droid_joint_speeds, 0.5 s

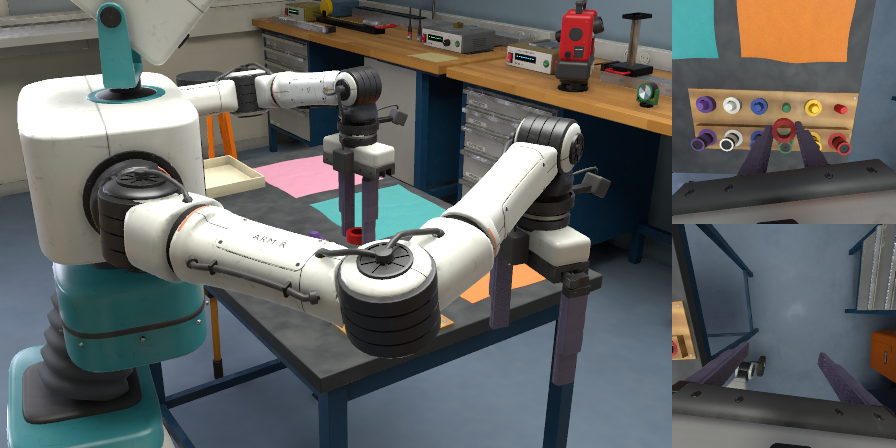R joints 86 58 -73 92 -92 104 -147, 485 -355 115, 0 0 -100, 0 -100 0, 128. L joints 86 30 -78 101 -92 101 92, 445 108 89, 0 0 -100, 36 -93 0, 41. Torso joints 352. Base. Camera -26 -1048 628, 32 86 -39, 93 -35 -2

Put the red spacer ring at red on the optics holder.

[0.00, 0.00, 0.00, 0.00, 0.00, 0.00, 0.00, 0.00, 0.05, -0.58, -0.06, -0.62, -0.07, -0.04, -0.04, 0.72, 0.000, 0.000, 0.000, 0.000]
